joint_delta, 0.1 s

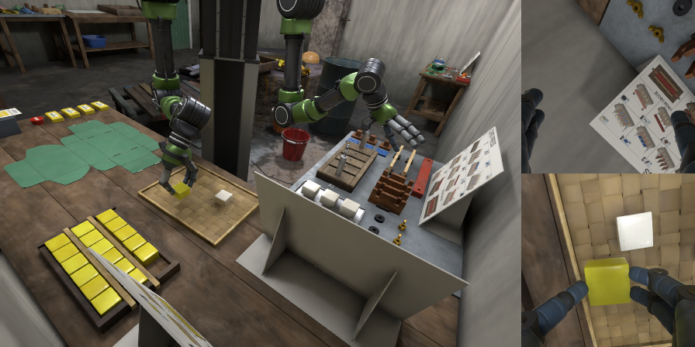R joints -25 -8 118 -36 -92 -121, 422 -130 94, -1 1 -100, -75 66 1, 41, tips 0 -29 145, 12 29 147, -12 29 147. L joints 36 1 134 -32 -110 -43, 416 548 287, 61 56 -56, -77 25 -59, 126, tips 0 75 145, 12 -74 147, -12 -74 147. Torso joints 650. Base. Camera 1061 21 622, -80 12 -58, 7 99 11

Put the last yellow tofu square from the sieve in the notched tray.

R554605389516539461485t500506499i500494499m500495499 L500500501500500500500i500500500m500500500 B500500500
